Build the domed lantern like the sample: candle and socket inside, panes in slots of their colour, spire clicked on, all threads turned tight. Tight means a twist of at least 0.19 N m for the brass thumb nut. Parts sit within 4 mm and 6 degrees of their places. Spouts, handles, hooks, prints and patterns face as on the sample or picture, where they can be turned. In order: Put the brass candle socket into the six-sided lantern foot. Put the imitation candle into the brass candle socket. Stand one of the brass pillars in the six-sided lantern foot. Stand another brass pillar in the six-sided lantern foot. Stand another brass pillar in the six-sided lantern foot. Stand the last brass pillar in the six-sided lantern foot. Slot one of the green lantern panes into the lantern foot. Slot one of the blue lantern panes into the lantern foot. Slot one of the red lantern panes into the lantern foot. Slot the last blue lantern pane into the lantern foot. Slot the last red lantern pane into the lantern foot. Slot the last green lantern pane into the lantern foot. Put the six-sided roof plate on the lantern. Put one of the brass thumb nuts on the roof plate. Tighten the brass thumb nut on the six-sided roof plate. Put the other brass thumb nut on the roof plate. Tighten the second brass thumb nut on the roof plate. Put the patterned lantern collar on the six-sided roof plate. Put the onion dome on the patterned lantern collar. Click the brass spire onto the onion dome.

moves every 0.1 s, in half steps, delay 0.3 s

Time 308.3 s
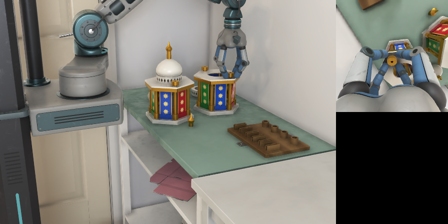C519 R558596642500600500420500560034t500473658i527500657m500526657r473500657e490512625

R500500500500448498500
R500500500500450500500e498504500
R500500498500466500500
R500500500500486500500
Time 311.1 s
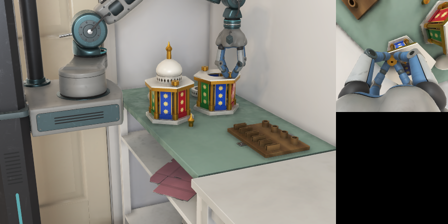C519 R558596642500600500454500589019t500482656i519500657m500520656r480500657e490512625

R502498500500608500500
R502498500500608500500
R502498500500608500500e500506500
R502498500500608500500
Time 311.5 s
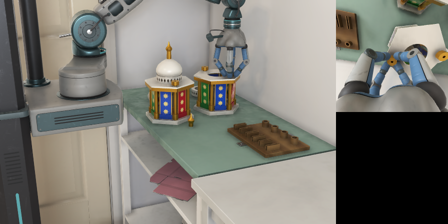C519 R558596642500600500532500595019t500481656i519500657m500520656r480500657e490513626

R502498500500610498500
R502498498500610498500
R502498498500608500500e496502498
R502498498500608500500
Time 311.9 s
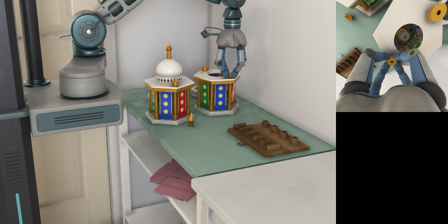C519 R558596642500600500590500544019t500481656i519500656m500520656r480500657e490514626

R502498498500608500500
R502498498500608498500e500504500
R502498498500610498500
R500498498500610498500
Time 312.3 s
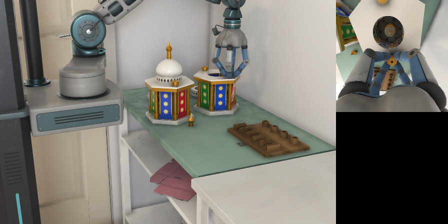C519 R558596642500600500594500466019t500481656i519500656m500520656r480500657e490514626

R500498498500608500500
R500498498500608500500i477501487m501475486r525501486e502506500
R500498498500608500500
R500498498500608500500
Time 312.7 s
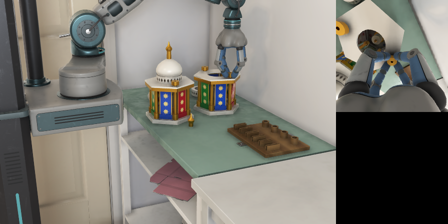C519 R558596642500600500541500409019t500481656i519500656m500520656r480500657e489514626

R500498498500608500500
R500498498500592498500e496502500
R500498498500568498500
R500498498500556500500
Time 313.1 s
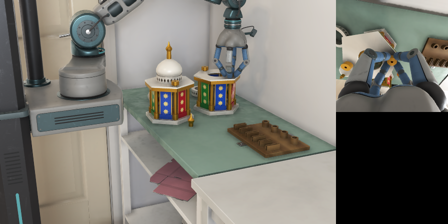C519 R558596642500600500464500407019t500481656i519500657m500520657r480500657e490514626

R500498498500552500500i477501487m501475486r525501486
R500498500500552500500i477501487m501475486r525501486
R500498500500552500500i477501487m501475486r525501486
R500498500500536500500i477501487m501475486r525501486
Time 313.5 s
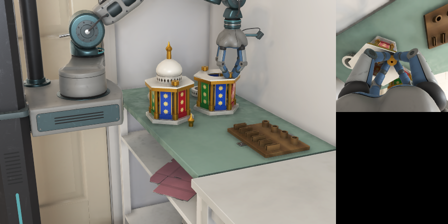C519 R558596642500600500423500436019t500482656i519500656m500520657r480500657e489515625

Ri477501487m501475486r525501486e500508502
Ri477501487m501475486r525501486
Ri477501487m501475486r525501486
Ri477501487m502475486r525501486
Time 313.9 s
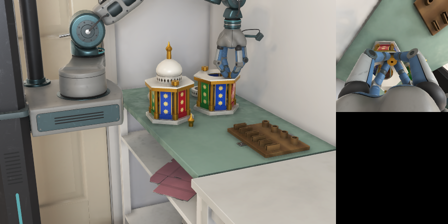C519 R558596642500600500407500462019t500482656i519500657m500520657r480500657e489514625

Rt500515492i480501489m501478488r521501488
Rt500506497i491500496m501490496r509500496
Rt500499500i501500500m500501500r499500500
Rt500497500i503500500m500503500r497500500
